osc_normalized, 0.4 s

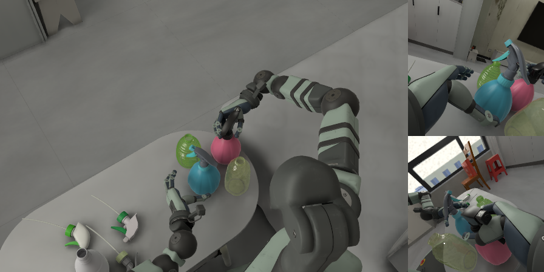R 431 -336 561, -57 79 -21, 82 54 -18, 34, tips 13 16 104, 20 60 105, 5 65 105, -8 34 56. L 421 -162 519, 10 -92 -37, -99 -11 0, 81, tips 13 20 98, 18 -98 99, 4 -99 100, -10 -99 97. Camera 42 234 1624, 35 -41 -84, -76 -65 1

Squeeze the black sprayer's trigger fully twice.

[0.000, 0.000, 0.000, 0.000, 0.000, 0.000, 0.24, 0.000, -0.013, 0.000, 0.000, -0.031, 0.000, 0.000, 0.006, 0.001, 0.000, 0.000, 0.000, 0.000, 0.000, 0.000, 0.000, 0.000, 0.000, -1.00, 0.000, 0.000, 0.000, 0.000, 0.000, 0.000, 0.000, 0.000, 0.000, 0.000, 0.000, 0.000]
